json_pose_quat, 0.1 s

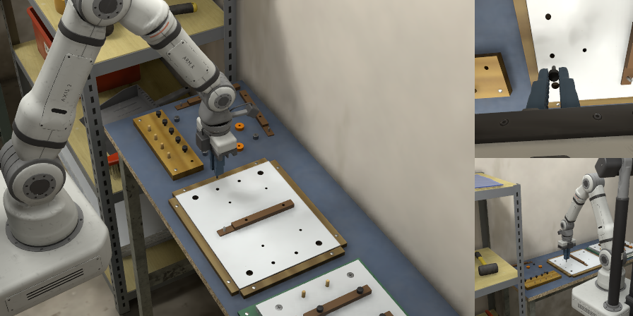R 466 -53 91, 0 1 -100, -8 -100 -1, 12. Base. Camera -238 -1203 1344, 41 62 -67, 84 -55 0
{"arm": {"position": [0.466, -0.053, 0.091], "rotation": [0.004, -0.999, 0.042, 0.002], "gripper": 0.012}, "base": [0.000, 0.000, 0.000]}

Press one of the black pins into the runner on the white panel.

{"arm": {"position": [0.464, -0.125, 0.089], "rotation": [0.000, -0.999, 0.042, 0.002], "gripper": 0.000}}
